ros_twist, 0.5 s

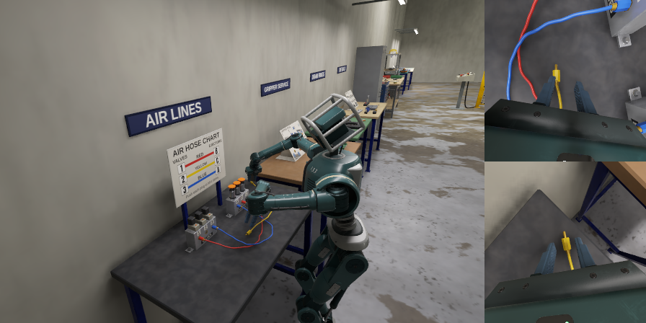R 487 -548 900, 20 -34 -92, -84 -54 2, 38. L 436 18 912, 35 31 -88, 67 -74 1, 38. Base. Camera 252 1191 1726, 16 -92 -36, -99 -15 -5

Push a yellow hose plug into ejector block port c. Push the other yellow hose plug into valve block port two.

right_twist: {linear: {x: -0.001, y: -0.001, z: -0.045}, angular: {x: 0.00, y: 0.00, z: 0.00}}
right_gripper: {position: 0.038}
left_twist: {linear: {x: -0.010, y: 0.036, z: -0.057}, angular: {x: -0.01, y: 0.00, z: 0.38}}
left_gripper: {position: 0.038}
cmd_vel: {linear: {x: 0.000, y: 0.000}, angular: {z: 0.000}}
